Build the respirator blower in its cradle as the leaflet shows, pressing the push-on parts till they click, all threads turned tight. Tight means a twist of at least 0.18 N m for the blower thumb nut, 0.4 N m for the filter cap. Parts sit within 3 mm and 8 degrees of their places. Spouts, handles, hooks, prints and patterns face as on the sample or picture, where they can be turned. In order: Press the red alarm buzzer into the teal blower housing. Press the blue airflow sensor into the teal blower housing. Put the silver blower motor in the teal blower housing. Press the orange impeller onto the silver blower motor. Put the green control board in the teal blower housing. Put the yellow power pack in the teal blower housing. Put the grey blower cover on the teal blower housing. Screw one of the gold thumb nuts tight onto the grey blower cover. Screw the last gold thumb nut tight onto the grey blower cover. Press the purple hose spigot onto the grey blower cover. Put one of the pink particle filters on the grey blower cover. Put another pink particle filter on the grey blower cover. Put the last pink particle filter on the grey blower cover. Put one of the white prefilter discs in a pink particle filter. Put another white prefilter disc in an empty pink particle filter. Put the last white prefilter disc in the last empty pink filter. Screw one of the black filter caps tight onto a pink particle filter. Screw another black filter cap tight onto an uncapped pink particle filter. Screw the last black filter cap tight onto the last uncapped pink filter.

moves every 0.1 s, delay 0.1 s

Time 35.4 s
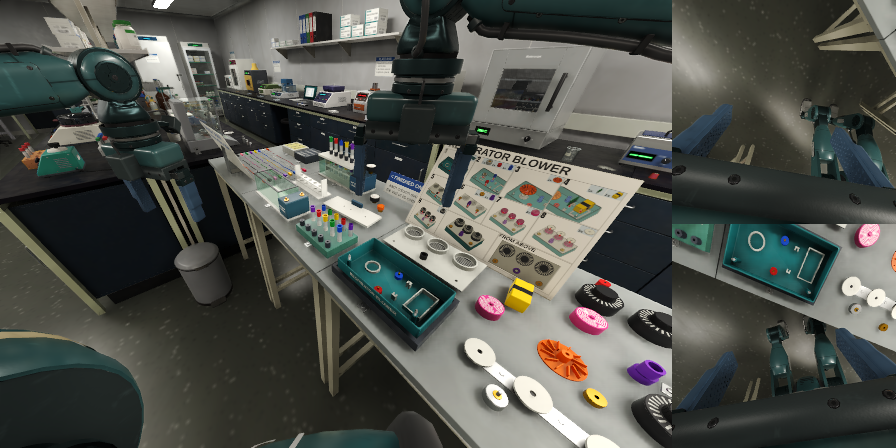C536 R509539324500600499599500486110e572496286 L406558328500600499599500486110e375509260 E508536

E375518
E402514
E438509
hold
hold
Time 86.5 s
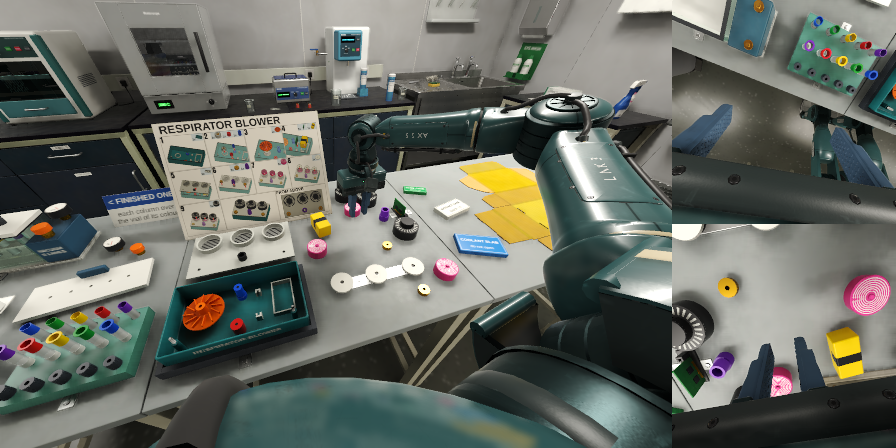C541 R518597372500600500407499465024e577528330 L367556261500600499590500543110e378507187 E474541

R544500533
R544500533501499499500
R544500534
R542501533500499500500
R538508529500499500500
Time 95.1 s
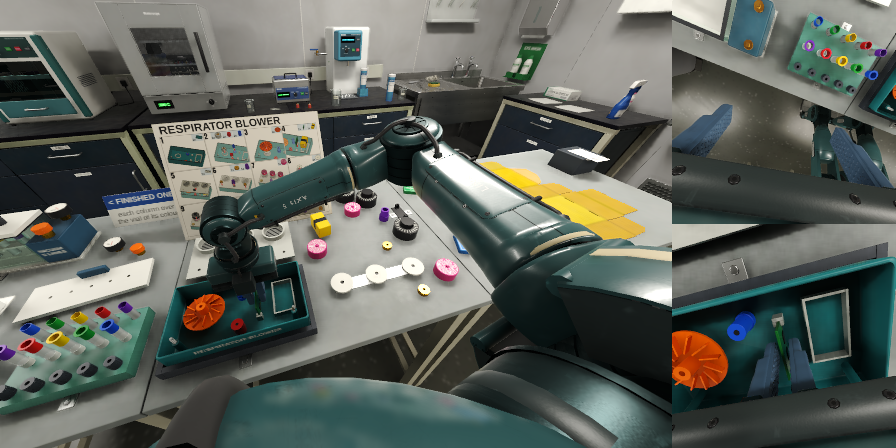C541 R458610314500600499596500528013e528535333 L367556261500600499590500543110e378507187 E474541

R502475505500499500500
R508466516500498500500
R514468529500497500540
R519481541500496500500
R521493547500497500500
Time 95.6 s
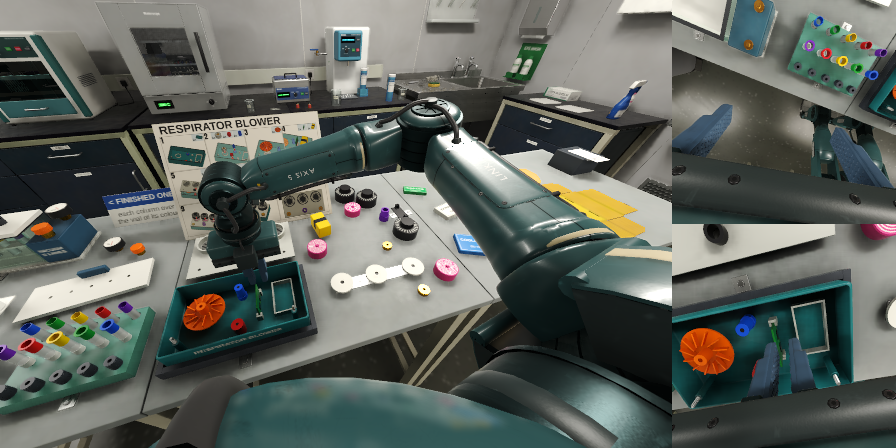C541 R462596323500600499595500532019e537529335 L367556261500600499590500543110e378507187 E474541

R523499549500497500500
R523500550501497500500
R523501550501497500500
R523500549500497499500
R523500549500497499500
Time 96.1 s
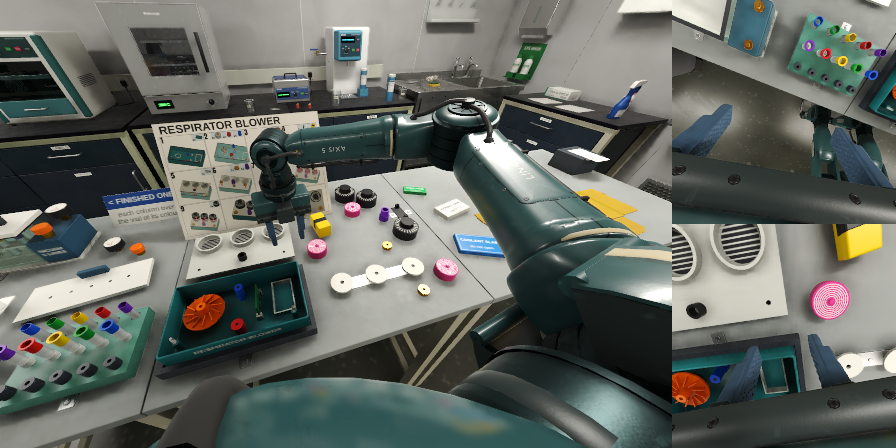C541 R473595347500600500593501536053e547531336 L367556261500600500590500543110e378507187 E474541

R522501549501497500500e507501500
R522502549501498500500
R521506546501498500500
R517519536500498500500
R511526524501498500500
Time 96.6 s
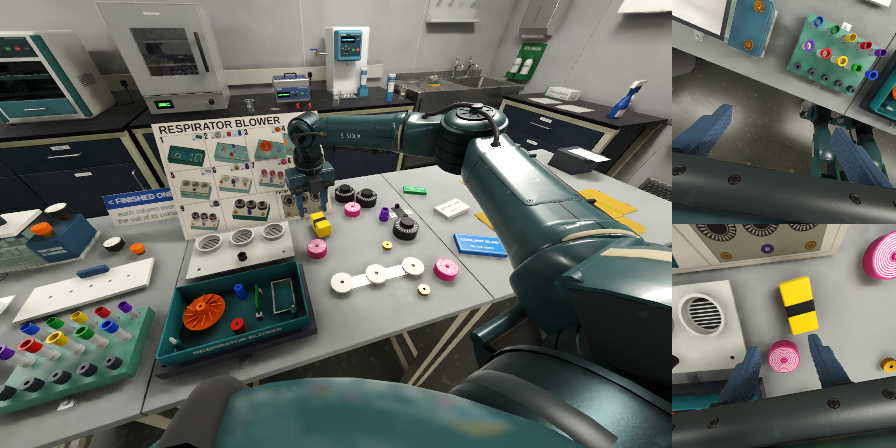C541 R486597375500600499591500541053e550534336 L367556261500600500590500543110e378507187 E474541

R505523511501499500500
R501514504
hold
hold
hold
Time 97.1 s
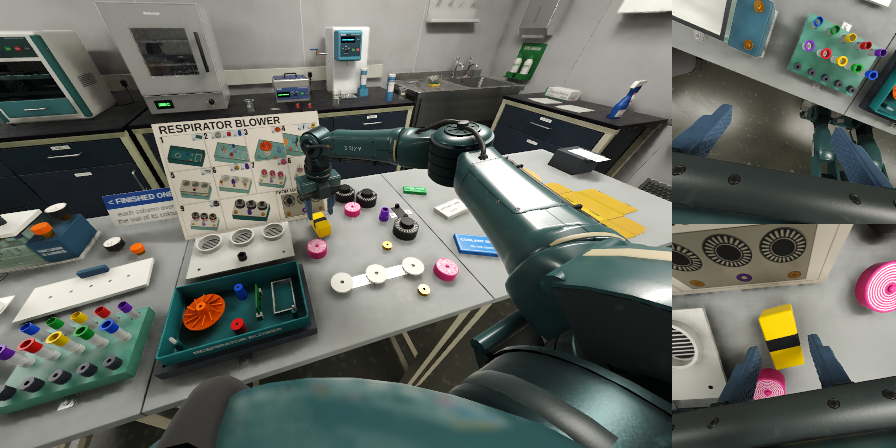C541 R488606379500600500591500542053e549538336 L367556261500600499590500543110e378507187 E474541

R500507499500499500500
R500514499500498500500
R500519499
R500517500
R500514500
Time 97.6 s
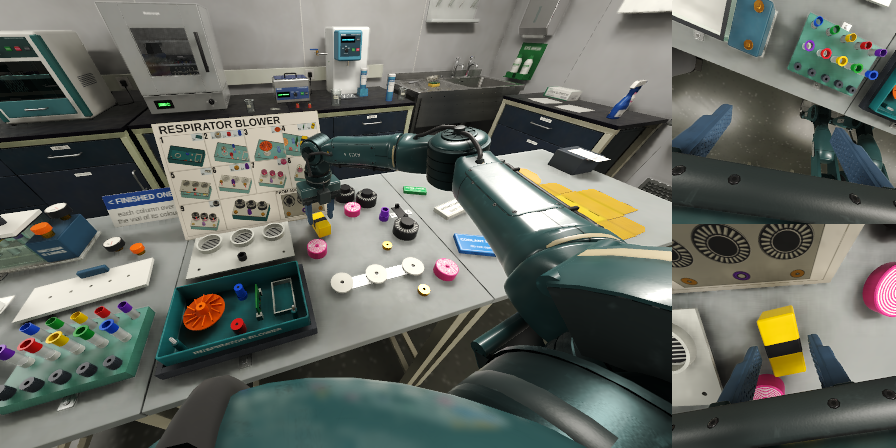C541 R488611379500600500590500544053e548540336 L367556261500600499590500543110e378507187 E474541

R500509500
hold
hold
R499500500500500500477
hold
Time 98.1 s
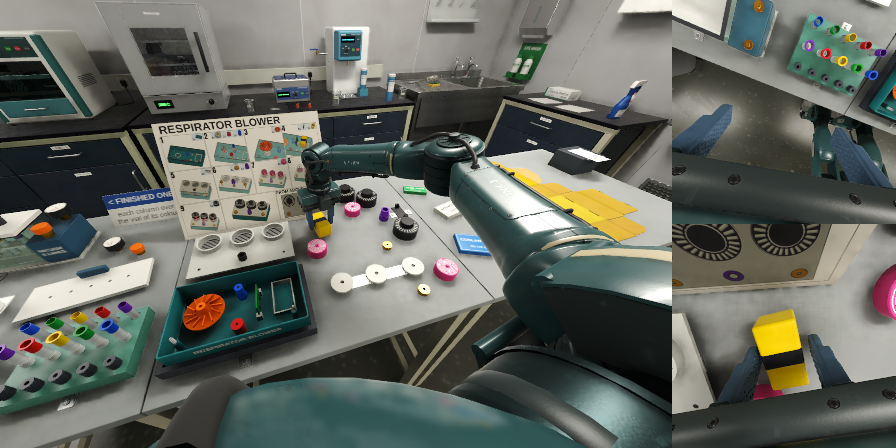C541 R489615379500600500590500544053e548543336 L367556261500600499590500543110e378507187 E474541

hold
hold
hold
hold
R501499500
R501490499
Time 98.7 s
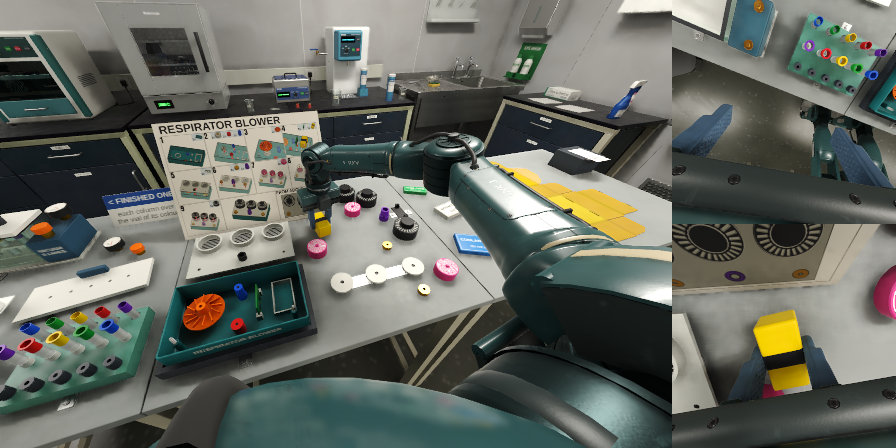C541 R488615379500600500590500544039e548543336 L367556261500600499590500543110e378507187 E474541

R500477498
R497463492500502500500
R494457484500503500500
R491464472500504500500
R488476460500504500500e510482498
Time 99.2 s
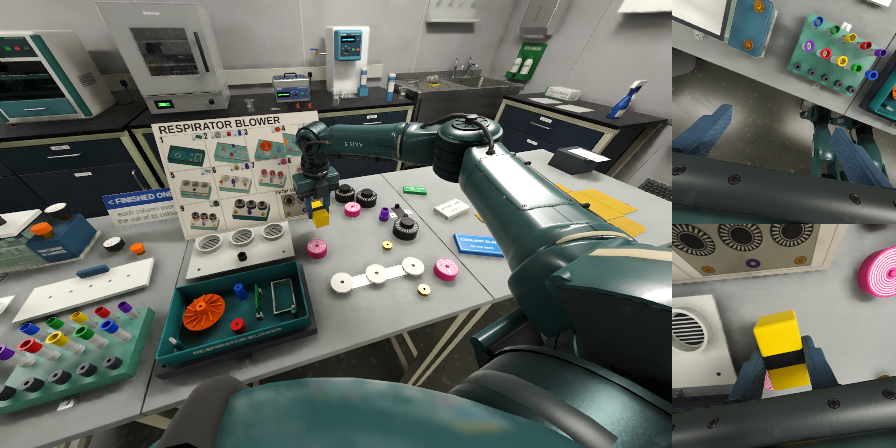C541 R486598372500600500592500540039e552534336 L367556261500600499590500543110e378507187 E474541

R486488453500503500500e505488499
R485495451499503500500e502492499
R485500450499503500500
R485500450499503500500
R485500450500503500500
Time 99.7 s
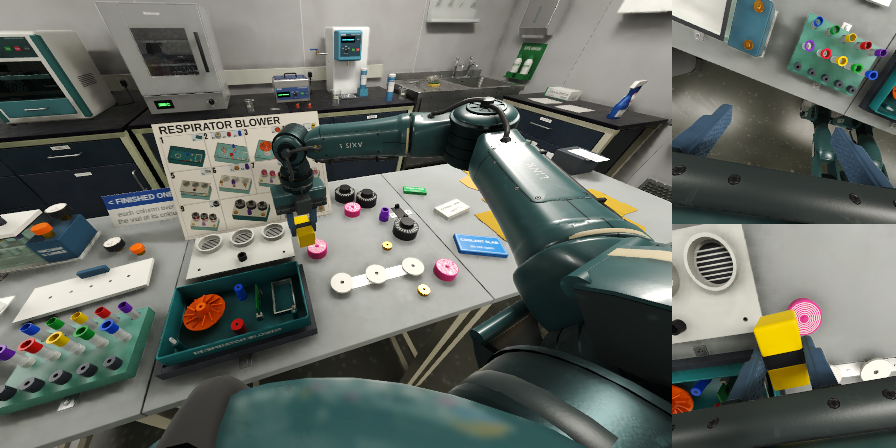C541 R479596348500600500594500535039e553530335 L367556261500600499590500543110e378507187 E474541

R485499451500503500500
R485500450499502500500
R486503453499503500500
R489514463500503500500
R493523476500503500500e486507500
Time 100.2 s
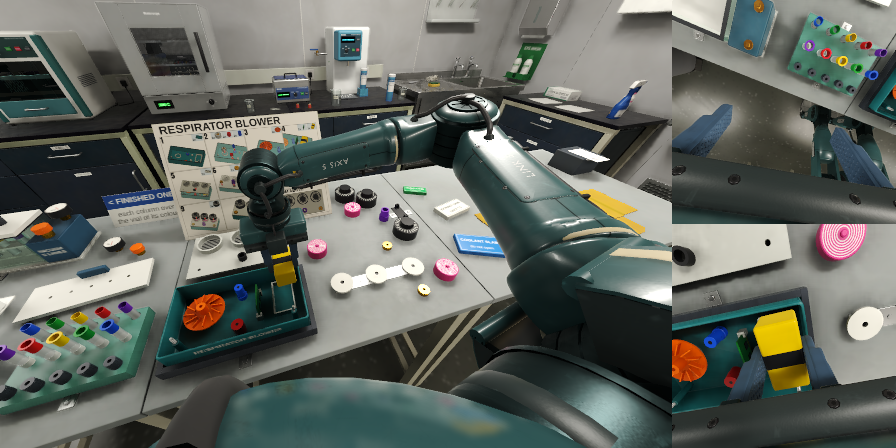C541 R471597323500600500595500530039e545529335 L367556261500600499590500543110e378507187 E474541

R497523489e491508500
R499516497
R500509500
R500504501
hold
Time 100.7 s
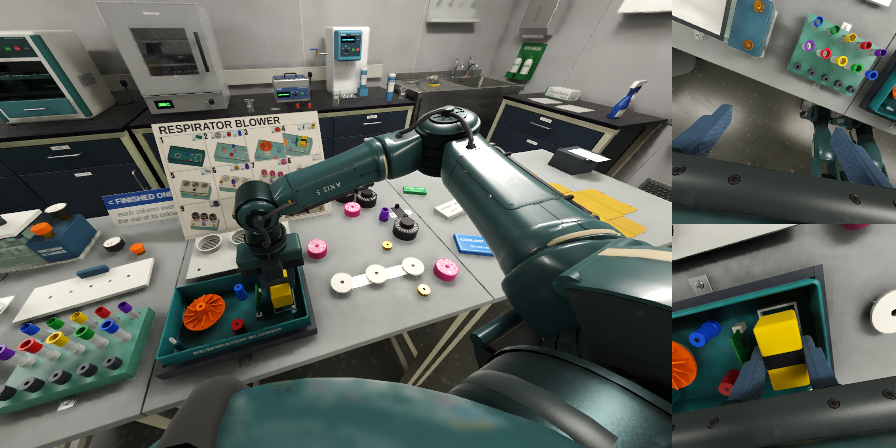C541 R470606318500600500596500528039e541533335 L367556261500600499590500543110e378507187 E474541

R500500500
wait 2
R500502500
R500505500
R500506500
R500505500
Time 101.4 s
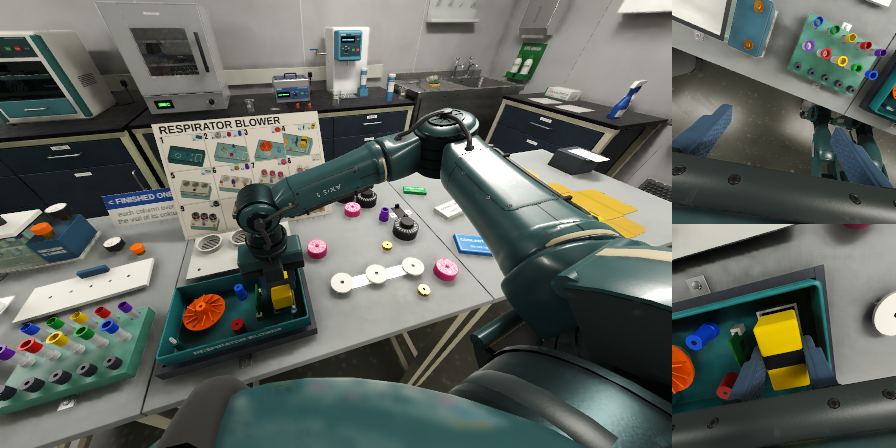C541 R470608318500600500596500528039e541534335 L367556261500600499590500543110e378507187 E474541

R500506500
R500507500
R500507500
R500507500
hold
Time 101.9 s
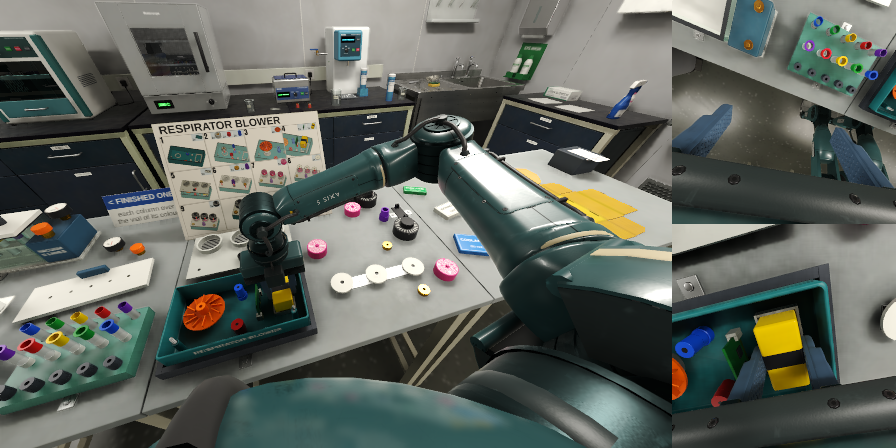C541 R470612318500600500596500528039e540536335 L367556261500600499590500543110e378507187 E474541

hold
R501501500
R501502500500500500510
R501502500500500500508
R500501500
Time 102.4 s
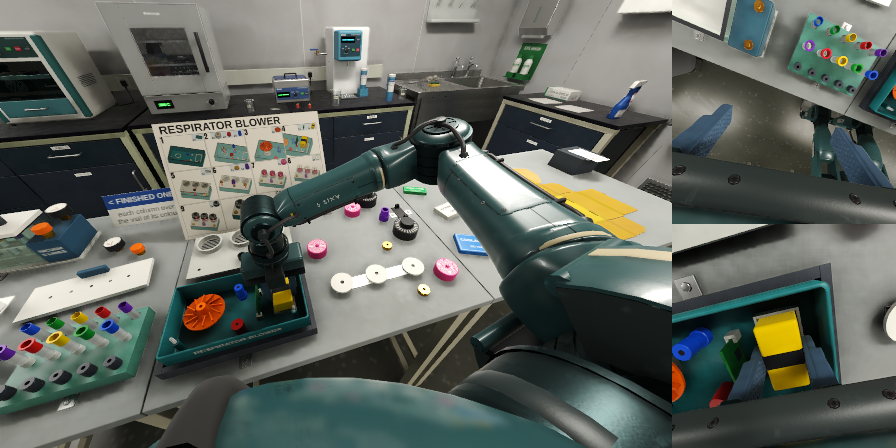C541 R470612318500600500596500528043e540537336 L367556261500600499590500543110e378507187 E474541

hold
R500497500
R500487500
R498477502
R487471511
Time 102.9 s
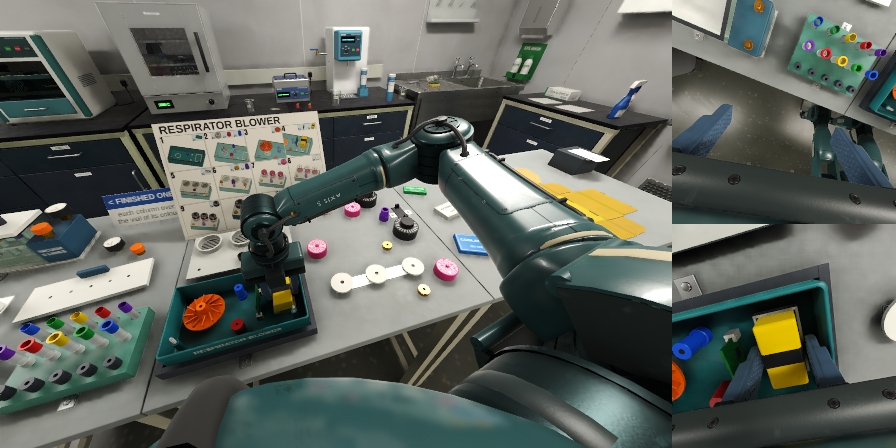C541 R470610318500600500596500528047e541536335 L367556261500600499590500543110e378507187 E474541

R475471521500500500489
R466482529
R461493534
R458499536
R458502536
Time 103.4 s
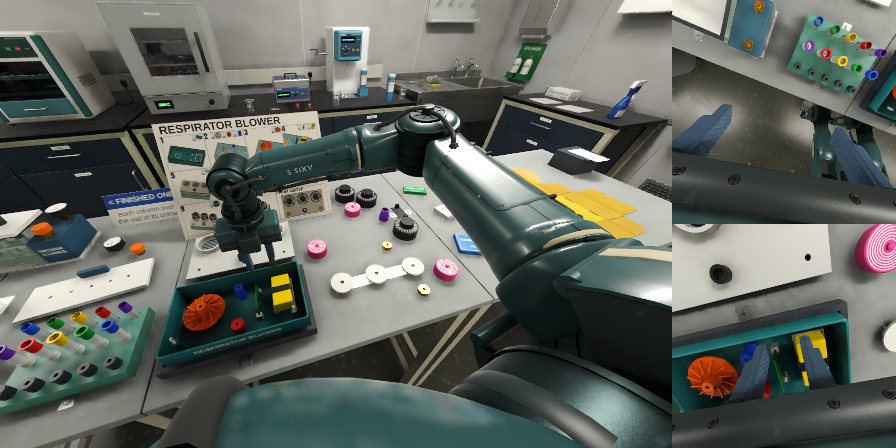C541 R457599330500600500596500528036e531532334 L367556261500600499590500543110e378507187 E474541

R463509531
R470515526
R482518516
R493515507
R499509502
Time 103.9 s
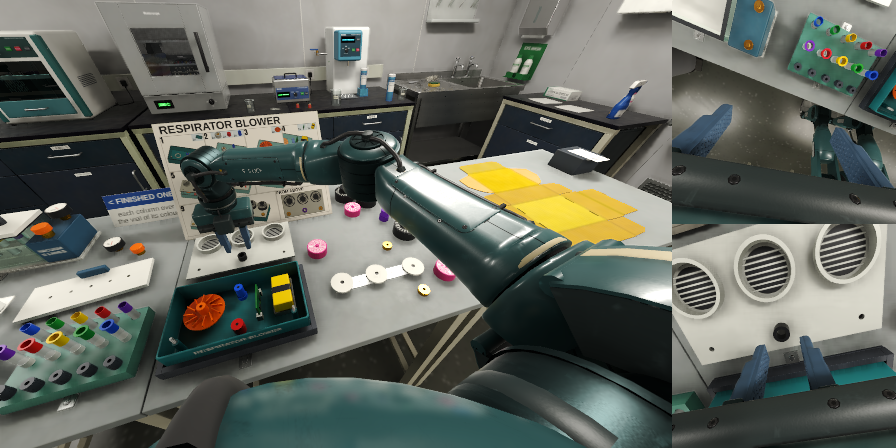C541 R440604345501600499596500528036e511539326 L367556261500600499590500543110e379507187 E474541

hold
hold
hold
R501510500
R501518500
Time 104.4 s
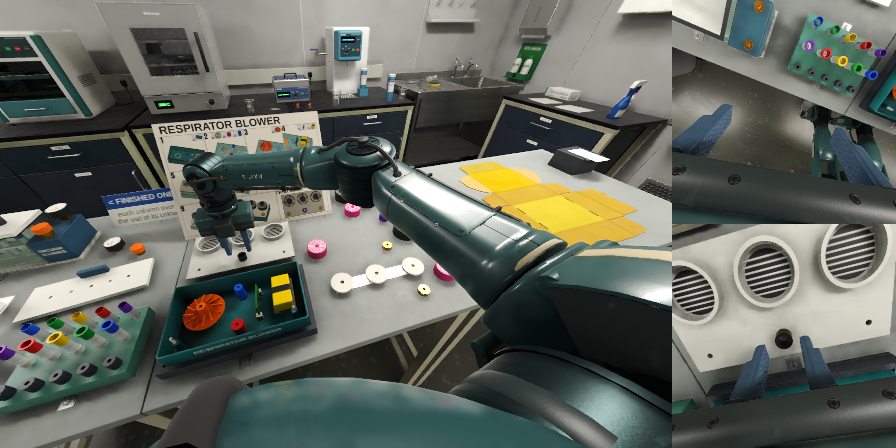C541 R439607345500600500596500528036e511540326 L367556261500600499590500543110e378507187 E474541

R500519501
R499513501
R500507499
hold
R500500500
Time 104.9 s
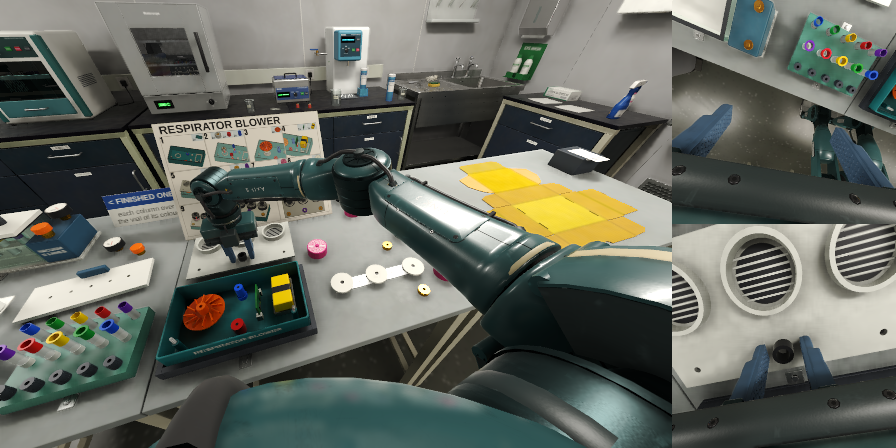C541 R439614345500600500596500528036e510544326 L367556261500600499590500543110e378507187 E474541

R500500501500500500476
R500500500
hold
R500500500
hold
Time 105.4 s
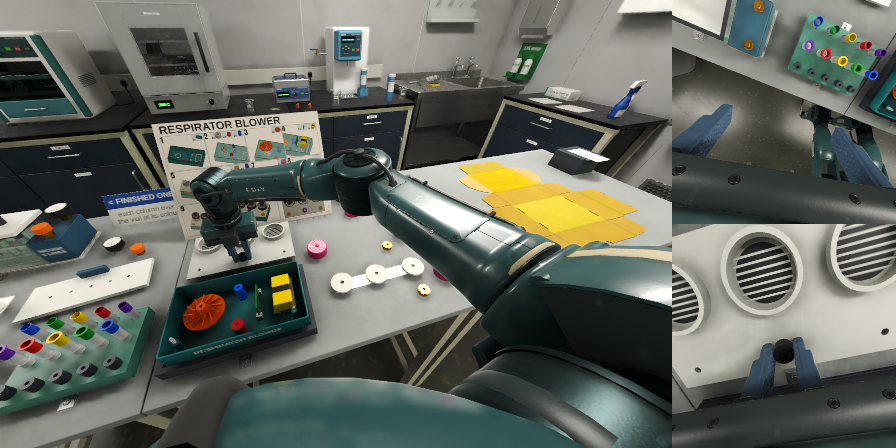C541 R439614345500600500596500528021e510544326 L367556261500600499590500543110e378507187 E474541

hold
R500498500
R500489500
R500477498
R503465490
R506461480e514474507
